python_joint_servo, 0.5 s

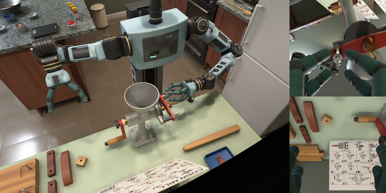R joints 115 122 -72 125 100 -100 -86, 300 -489 292, 50 0 -87, 0 100 0, 112, tips 19 -66 131, 19 66 131, -19 66 131, -19 -66 131. L joints 29 51 -59 127 -47 26 -12, 328 -53 169, 0 -100 0, 94 0 34, 20, tips 18 18 131, 19 -18 131, -19 -18 131, -19 18 131. Torso joints 701. Base. Camera 835 -348 832, -62 21 -76, 37 93 -5
right.servo_j([2.009, 2.127, -1.262, 2.183, 1.743, -1.737, -1.498])
right.gripper.move(0.112)
right.move_thumb(0.019, -0.066, 0.131)
right.move_index(0.019, 0.066, 0.131)
right.move_middle(-0.019, 0.066, 0.131)
right.move_ring(-0.019, -0.066, 0.131)
left.servo_j([0.502, 0.888, -1.031, 2.212, -0.821, 0.459, -0.212])
left.gripper.move(0.020)
left.move_thumb(0.018, 0.018, 0.131)
left.move_index(0.019, -0.018, 0.131)
left.move_middle(-0.019, -0.018, 0.131)
left.move_ring(-0.019, 0.018, 0.131)
torso.move(0.701)
base.move(0.000, 0.000, 0.000)

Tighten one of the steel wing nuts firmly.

left.servo_j([0.536, 0.854, -1.071, 2.201, -0.855, 0.430, -0.182])
